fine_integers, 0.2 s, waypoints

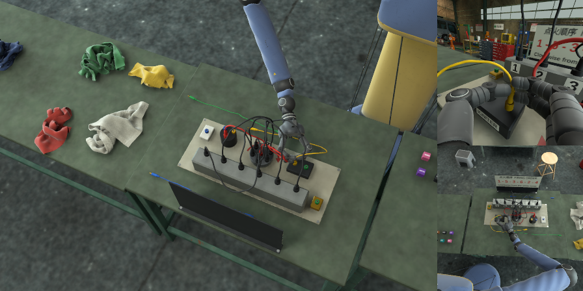R 719 -250 942, 81 58 -13, 59 -81 6, 1, tips 0 -10 156, 15 11 158, -15 16 161. Base. Camera 1499 11 2623, -36 -31 -88, -50 86 -9
71876,-24981,94175,-19969,-7103,-17945,58,0,-986,15567,1517,1087,15838,-1517,1557,16082,0,0,0

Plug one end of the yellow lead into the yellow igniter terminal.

71830,-24904,93750,-19972,-7050,-17902,0,0,-86,15067,1517,187,15438,-1517,157,15382,1,5,0
